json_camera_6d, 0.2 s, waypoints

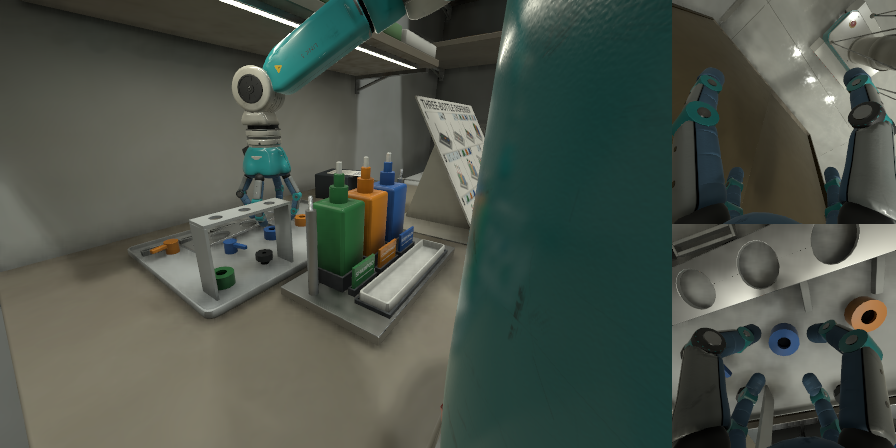R -126 -20 525, 0 94 35, 99 5 -14, 59, tips 0 -36 123, 36 0 123, 0 36 123, -36 0 123. L -444 47 -294, 0 94 35, 51 -30 81, 126, tips 0 73 123, 73 0 123, 0 -73 123, -73 0 123. Base. Head -60 20. Camera 219, 0 -94 -35
{"right": {"position": [-0.126, -0.020, 0.525], "rotation": [0.153, -0.348, 0.925, 0.988, 0.053, -0.143], "gripper": 0.059, "thumb": [0.000, -0.036, 0.123], "index": [0.036, 0.000, 0.123], "middle": [0.000, 0.036, 0.123], "ring": [-0.036, 0.000, 0.123]}, "left": {"position": [-0.444, 0.047, -0.294], "rotation": [-0.861, -0.176, 0.476, 0.508, -0.302, 0.807], "gripper": 0.126, "thumb": [0.000, 0.073, 0.123], "index": [0.073, 0.000, 0.123], "middle": [0.000, -0.073, 0.123], "ring": [-0.073, 0.000, 0.123]}, "base": [0.000, 0.000, 0.000], "head": [-1.039, 0.357]}

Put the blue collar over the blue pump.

{"right": {"position": [-0.126, -0.007, 0.532], "rotation": [0.153, -0.349, 0.924, 0.988, 0.054, -0.143], "gripper": 0.051, "thumb": [0.000, -0.032, 0.123], "index": [0.031, 0.000, 0.123], "middle": [0.000, 0.032, 0.123], "ring": [-0.031, 0.000, 0.123]}, "left": {"position": [-0.444, 0.047, -0.294], "rotation": [-0.861, -0.176, 0.476, 0.508, -0.302, 0.807], "gripper": 0.126, "thumb": [0.000, 0.073, 0.123], "index": [0.073, 0.000, 0.123], "middle": [0.000, -0.073, 0.123], "ring": [-0.073, 0.000, 0.123]}, "base": [0.000, 0.000, 0.000], "head": [-1.039, 0.357]}
